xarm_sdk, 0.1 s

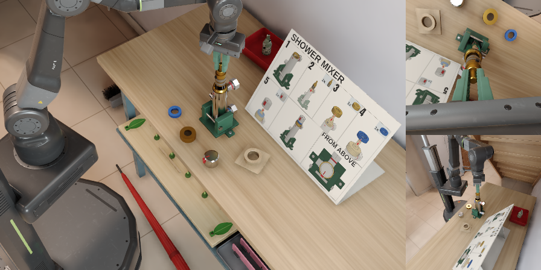R 449 -391 255, 0 1 -100, -23 97 1, 11. Camera -406 -968 1368, 47 35 -81, 60 -80 0
arm.set_servo_cartesian([448.9, -390.9, 255.4, 179.6, -0.1, -166.7])
arm.set_gripper_position(84)

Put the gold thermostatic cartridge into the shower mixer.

arm.set_servo_cartesian([449.2, -391.4, 245.4, 179.6, -0.1, -166.7])
arm.set_gripper_position(0)
